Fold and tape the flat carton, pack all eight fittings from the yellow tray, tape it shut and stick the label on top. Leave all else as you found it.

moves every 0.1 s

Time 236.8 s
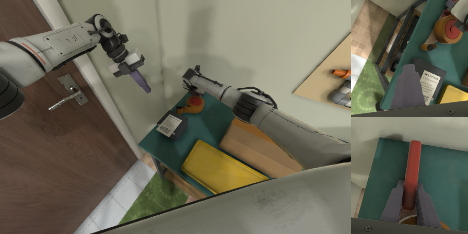C550 R536630408531582548584500446022e555562313 L466586363539592508592460504000e420526285 E486550

hold
hold
hold
hold
hold
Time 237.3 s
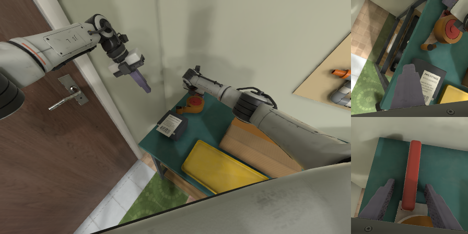C550 R536630408531582548584500446060e555562313 L466586363539592508592460504000e420526285 E486550

R500494500
R500485500
R501477500
R501473500
R501469500
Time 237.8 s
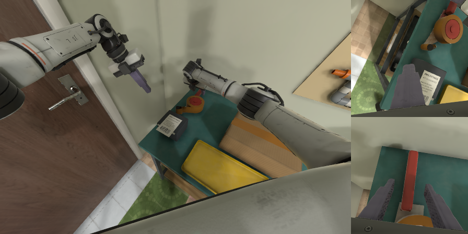C550 R536619408531582548584500446060e558559314 L466586363539592508592460504000e420526285 E486550

R501465500500500500500
R501472499
R501487499
R500498500
hold
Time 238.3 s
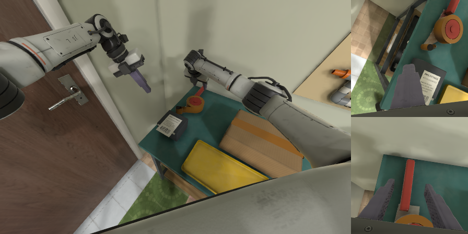C550 R536610407531582548584500446060e561555316 L466586363539592508592460504000e420526285 E486550

hold
hold
B500500499
B498500490
B496500475
R503500500 L502499500 B493500459
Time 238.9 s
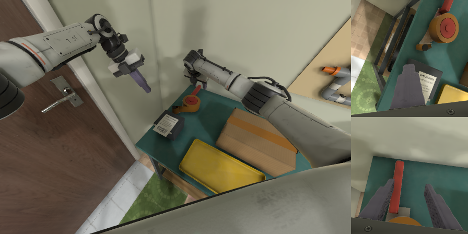C550 R536610407531582548584500446060e559555317 L466586363539592508592460504000e419526284 E486550

L503500500 B491500446
R502500499 B490501438
L501500500 B489501435
R500500500 B490501438
B491500446
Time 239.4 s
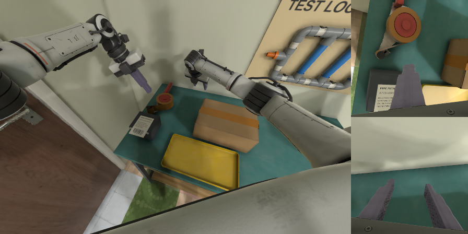C550 R537610408531582548584500446060e559556317 L467586363539592508592460504000e419526284 E486550

L499500500 B493500459
B496500475
R498499500 L498500500
R497500500 L497500500
hold
